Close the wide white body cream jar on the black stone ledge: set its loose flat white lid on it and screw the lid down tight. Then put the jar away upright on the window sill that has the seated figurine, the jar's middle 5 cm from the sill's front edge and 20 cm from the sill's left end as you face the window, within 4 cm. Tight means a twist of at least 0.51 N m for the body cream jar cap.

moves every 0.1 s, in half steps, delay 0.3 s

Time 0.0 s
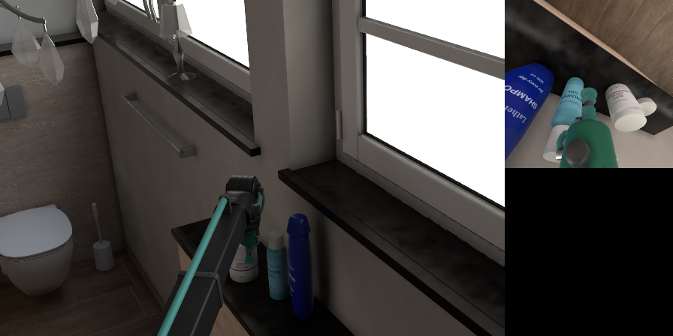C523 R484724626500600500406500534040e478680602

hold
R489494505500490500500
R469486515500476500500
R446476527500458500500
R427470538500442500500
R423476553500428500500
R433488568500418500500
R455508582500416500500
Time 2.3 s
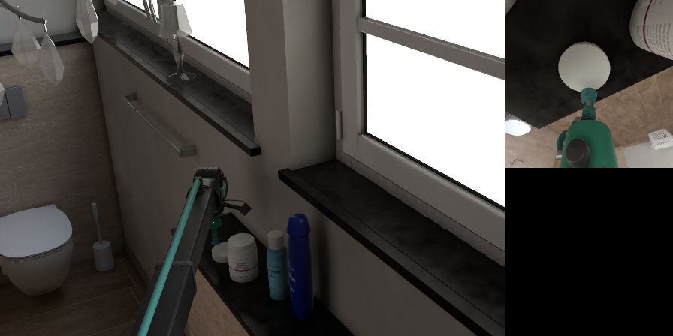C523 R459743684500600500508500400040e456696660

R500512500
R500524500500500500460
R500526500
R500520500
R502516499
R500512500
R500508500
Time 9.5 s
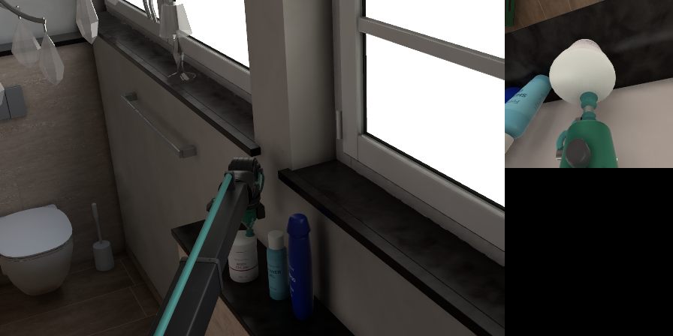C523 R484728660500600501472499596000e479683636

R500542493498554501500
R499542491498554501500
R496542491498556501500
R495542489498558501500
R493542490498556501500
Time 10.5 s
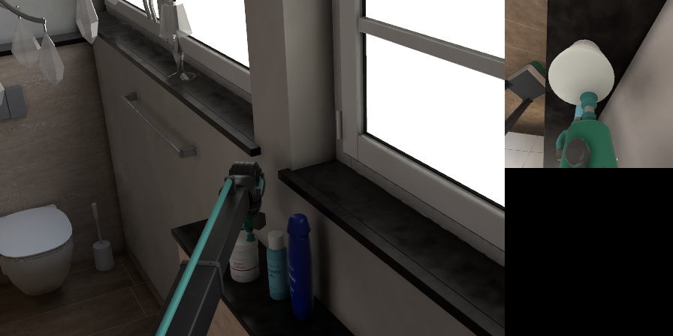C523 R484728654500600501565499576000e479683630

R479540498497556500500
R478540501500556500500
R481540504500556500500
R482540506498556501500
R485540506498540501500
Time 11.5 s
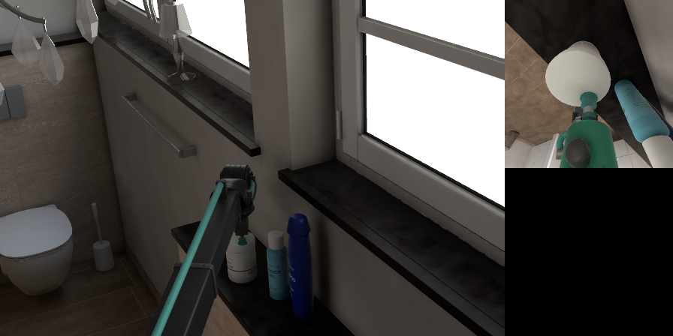C523 R479728651500600501600500505000e474684628

R499480498
R499454498
R500438497
R503444498
R503468500
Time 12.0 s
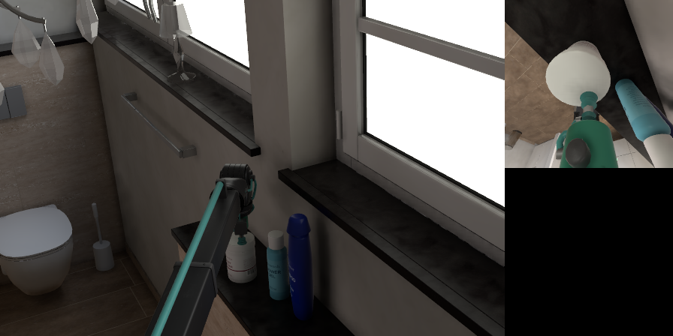C523 R479726651500600500600500504000e474679627

hold
R500496500
R497498500
hold
hold
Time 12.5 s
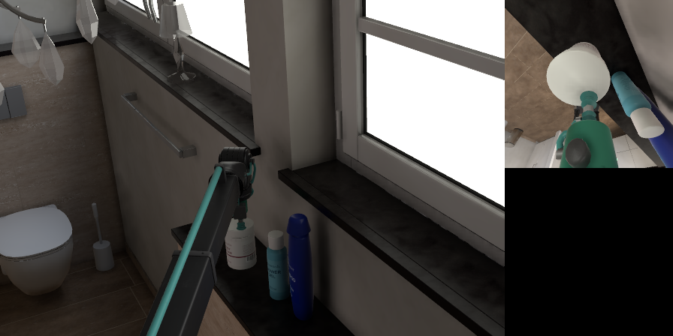C523 R479717651500600500600500504000e474672627

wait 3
R500478490502498499500
R502456482502494499500
R505430469503490500500
R507414463501488502500
R508406460500488500500
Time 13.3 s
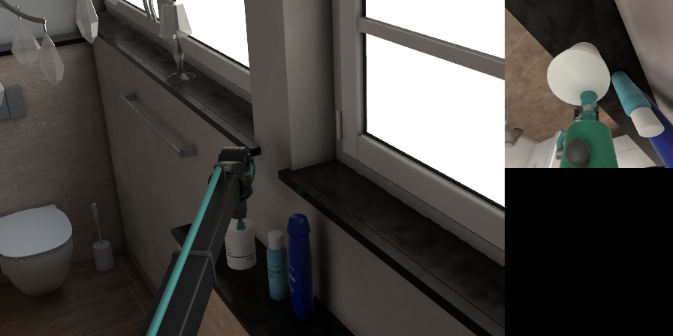C523 R479714650500600500600500505000e474669625

R508402460500488500500
R511404457500488500500
R519404454501490502500
R526408451501494502500
R532410449500496500500
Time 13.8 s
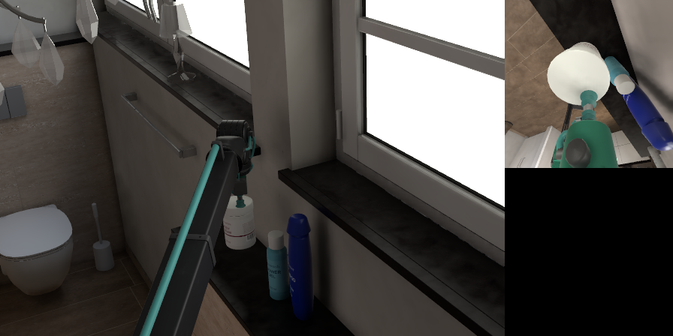C523 R481691640500600500599500516000e476647616

R539414447502498499500
R543418447
R545418443504500499500
R544418441509500499500
R544418438509498499500
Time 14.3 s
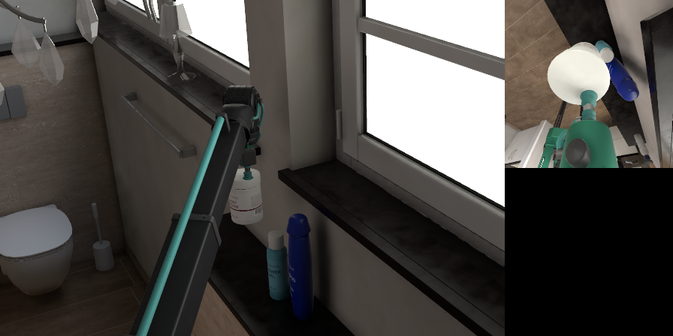C523 R489667627500600500598500520000e484626603

R548422440508500497500
R560432447508500497500
R574446456508498497500
R589466470
R600484485500498497500
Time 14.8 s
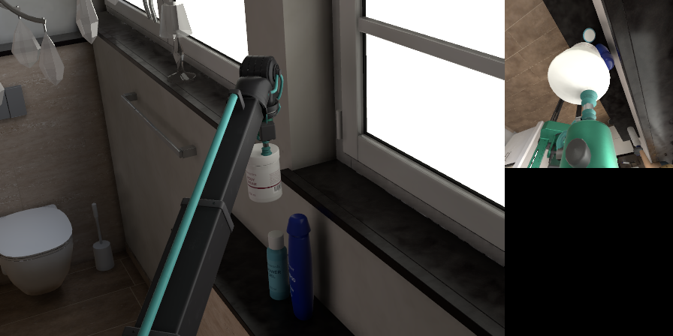C523 R502646611502600506598497520000e495609586

R606498493497498500500
R601506496496498501500
R583518499497498502500
R563528501497498502500
R536528501497498502500
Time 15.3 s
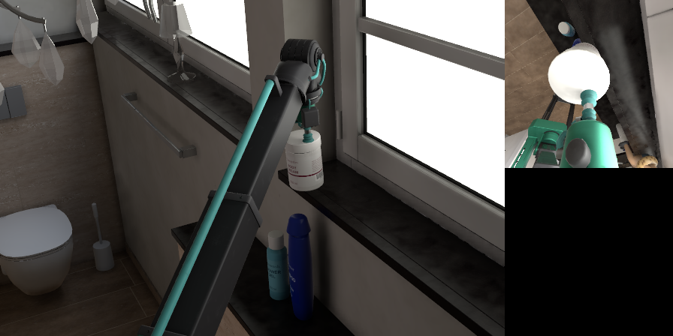C523 R527641605503600507597495522000e518605583

R516522501
R506518501498500501500
R504516502
R503508500
R501506502500500500500
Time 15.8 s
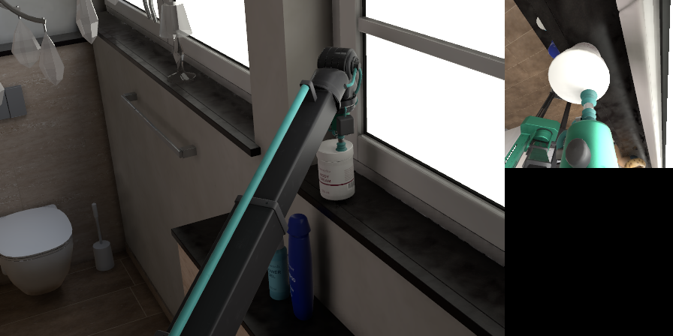C523 R539648606502600504597498524000e527611585

hold
hold
R498508501500500500530
hold
hold
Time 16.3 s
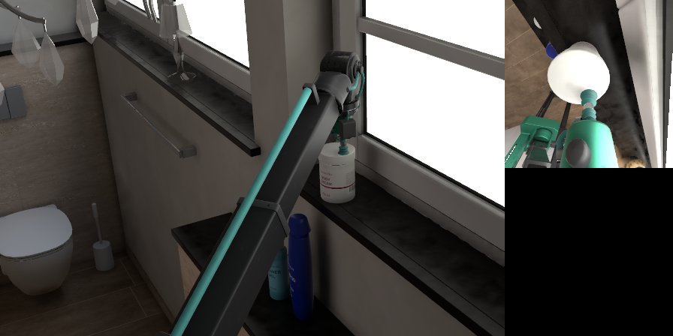C523 R540649606501600503597498523000e528612585

hold
hold
R496504501
R497500500
R497482500503500498500
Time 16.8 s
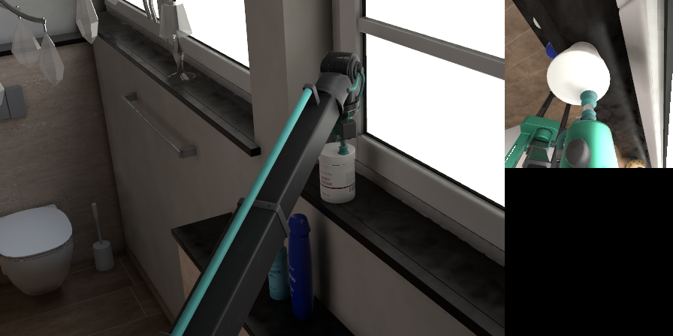C523 R540649606501600503597498523040e528612585

R495464496505500496500
R484448492506500495500
R472446486506500495500
R451458476508500497500
R432474468508500497500
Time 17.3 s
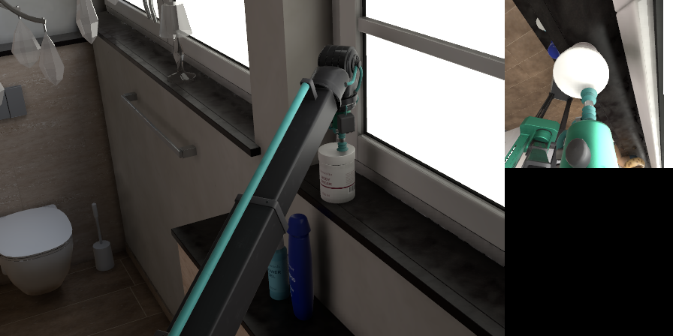C523 R538643605503600506597496523040e526606583

R425486465506500498500
R429490467506500498500
R445496475
R465498483
R483498493500500500500
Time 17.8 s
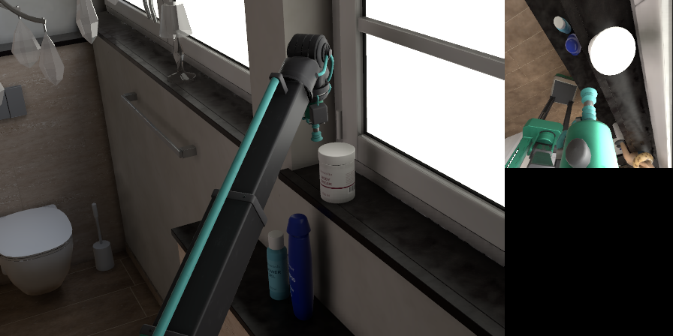C523 R522636597506599512597491523040e509601572

hold
hold
hold
R502500499
hold
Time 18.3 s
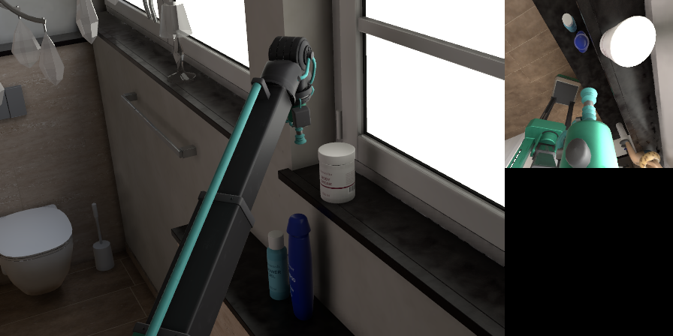C523 R517635595506599513597491523040e505601570

R502498499
hold
hold
hold
hold
hold
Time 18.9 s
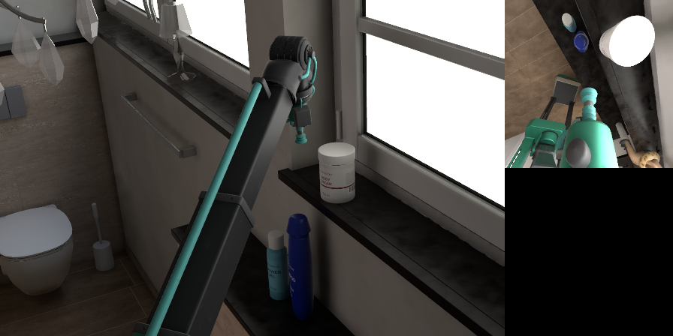C523 R517635595506599513597491523040e505600570

hold
hold
hold
hold
hold
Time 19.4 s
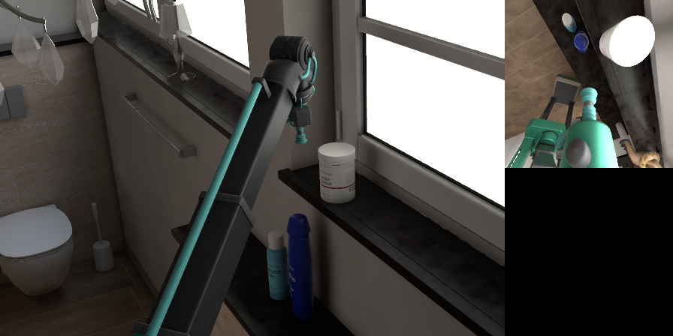C523 R517635595506599513597491523040e505600570

hold
hold
hold
hold
hold
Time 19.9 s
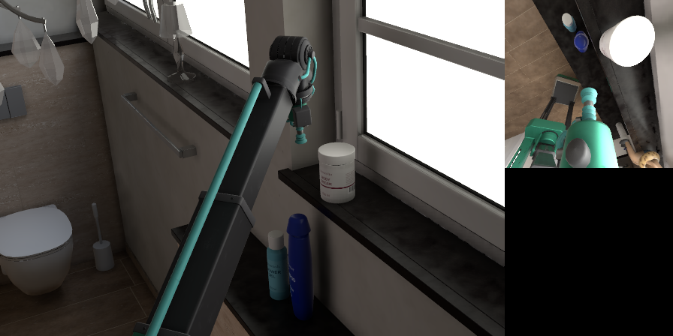C523 R517635595506599513597491523040e505600570

done
